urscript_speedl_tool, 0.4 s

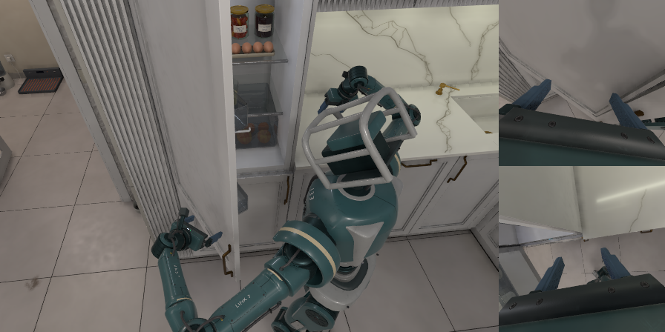R 322 778 1040, -26 92 28, 96 21 19, 70. L -150 943 611, 42 59 69, 84 2 -54, 110. Camera 1145, 0 72 69, 100 0 0

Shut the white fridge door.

speedl(in_tool([0.000, 0.000, 0.000, 0.00, 0.00, 0.00]), a=5) # right
rq_move(93) # right
speedl(in_tool([0.134, 0.050, 0.187, -0.18, 0.07, 0.15]), a=5) # left
rq_move(1) # left
